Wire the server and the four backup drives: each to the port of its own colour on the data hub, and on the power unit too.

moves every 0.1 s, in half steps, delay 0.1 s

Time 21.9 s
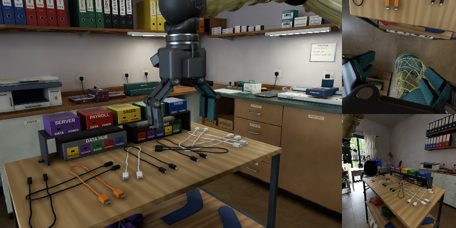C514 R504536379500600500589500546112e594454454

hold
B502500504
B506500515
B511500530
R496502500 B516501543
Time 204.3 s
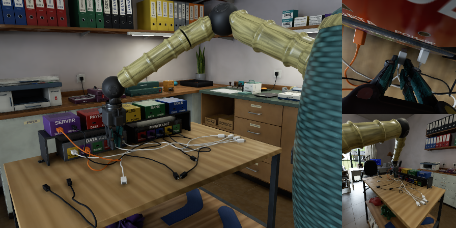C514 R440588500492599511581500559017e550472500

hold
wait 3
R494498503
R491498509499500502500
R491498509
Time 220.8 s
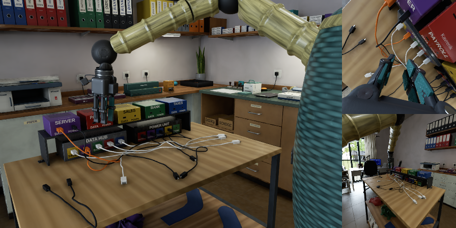C514 R437556481490599504530500596032e553454491

R525504455498424495500e517524528
R527504456498424495500e511522525
R527504456500424496500e509520521
R525504455500424496500e505522519
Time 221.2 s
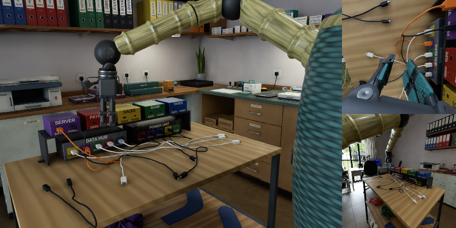C514 R443557471493600498472500596032e557459497

R525510455502424497500e502524517
R524514456502424497500e499522513
R527520456502424497500e496522511
R527528456501424498526e494524510
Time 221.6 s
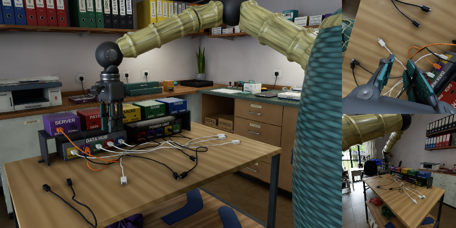C514 R449559461497600497423500564032e558463500

R526542457503424499500e490528510
R524552456503426499500e485534510
R522568460503432499500e479540509
R520578463503438499500e477542508
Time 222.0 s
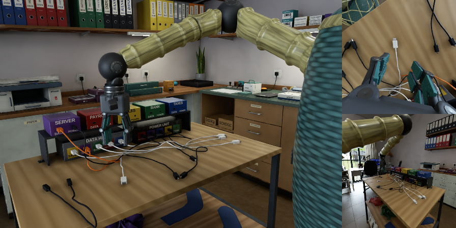C514 R454569451499600499401499512058e556469503

R516566472503454499500e479534504
R510544483500470500500
R505520491500486500500
R504506497500496500500
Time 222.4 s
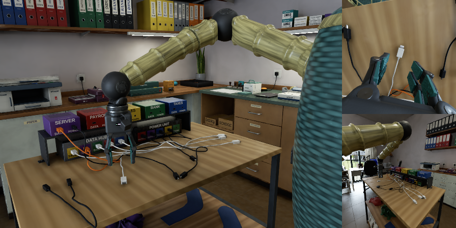C514 R457582446500600500402500480058e551477504

R501500498
hold
hold
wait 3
R500516500500500500474
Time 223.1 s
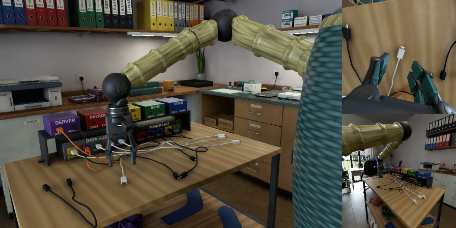C514 R457582446500600500402500480058e551477504

R500532500
R501540498
R501538498
R501532498500498500500e492520502
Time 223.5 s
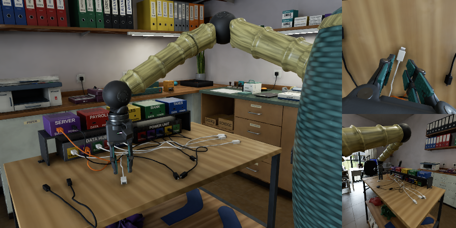C514 R457588446500600500402500480032e549479503

R500526500e494520503
R500524500e495516504
R500520500
R500512500
